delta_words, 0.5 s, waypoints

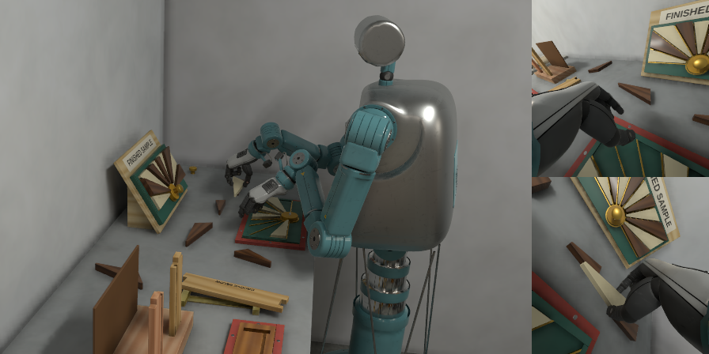R -45 699 1881, 3 95 30, -99 0 11, 18, tips 14 23 124, 15 67 125, 7 45 63. L -1 696 1632, -35 88 34, 70 0 72, 23, tips 15 -21 124, 16 -73 125, 6 -44 74. Base. Camera 1529, 2 34 94, 100 -7 0

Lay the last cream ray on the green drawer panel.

R right 12 near 38 ccw 22 close 15t502511498i501490498m500500500 L right 2 up 2 near 21 tipnear 3 cw 22 tipright 2 open 1t500501500i500500500m500500500 B500500500
